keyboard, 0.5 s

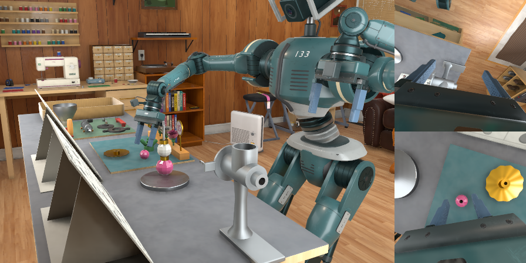R -203 393 1379, -23 92 -33, -83 -1 56, 53. L 319 178 880, -17 98 -10, 51 0 -86, 110. Base. Camera 467, 0 25 97, 100 0 0

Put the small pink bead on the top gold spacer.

R> d2 f47 w2 e1
